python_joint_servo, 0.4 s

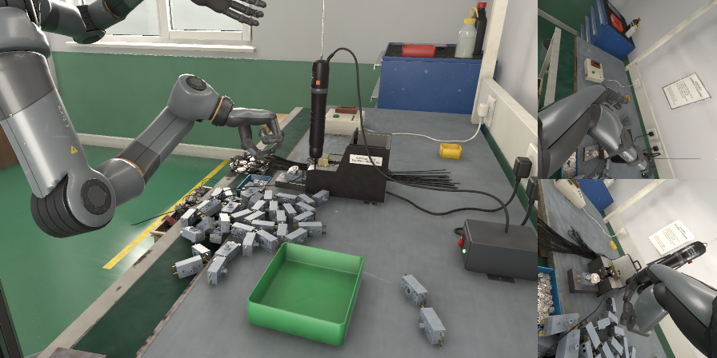R joints 6 24 -40 114 -35 -78 48, 540 -169 111, 32 -38 -87, 93 -5 36, 0, tips 18 36 107, 24 52 109, 6 44 65, -13 42 58. L joints 46 62 -22 119 -123 56 -49, 578 37 431, 39 -91 -17, -82 -42 39, 96, tips 17 13 122, 29 -106 123, 6 -107 125, -18 -107 121. Torso joints 651. Camera 112 -948 431, 43 81 -39, 88 -47 0
right.servo_j([0.102, 0.413, -0.702, 1.990, -0.615, -1.368, 0.830])
right.gripper.move(0.000)
right.move_thumb(0.018, 0.036, 0.107)
right.move_index(0.024, 0.052, 0.109)
right.move_middle(0.006, 0.044, 0.065)
right.move_ring(-0.013, 0.042, 0.058)
left.servo_j([0.794, 1.075, -0.383, 2.076, -2.155, 0.974, -0.847])
left.gripper.move(0.096)
left.move_thumb(0.017, 0.013, 0.122)
left.move_index(0.029, -0.106, 0.123)
left.move_middle(0.006, -0.107, 0.125)
left.move_ring(-0.018, -0.107, 0.121)
torso.move(0.651)

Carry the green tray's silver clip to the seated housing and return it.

right.servo_j([-0.021, 0.434, -0.610, 2.094, -0.808, -1.612, 0.951])
right.move_thumb(0.019, 0.041, 0.105)
right.move_index(0.024, 0.049, 0.107)
left.servo_j([0.796, 1.075, -0.384, 2.076, -2.155, 0.976, -0.845])
